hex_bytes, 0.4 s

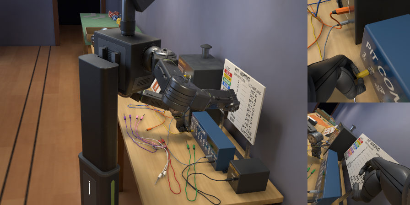R 361 648 1320, 12 94 32, 35 -34 87, 13, tips 14 21 91, 14 58 92, 6 37 62, -8 34 56, -18 33 50. L 261 956 1679, 59 72 -37, 18 -56 -81, 4, tips 15 -28 91, 15 -52 93, 5 -37 63, -8 -34 55, -18 -33 49. Base. Camera 994, 2 42 91, 100 -5 0

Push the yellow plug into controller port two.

800809804800800800D608008008008008008008008008008008008008008008007F77F67FE800800800DF57E782E7FF8047D67FF8008008008008008007FD80180C800800800
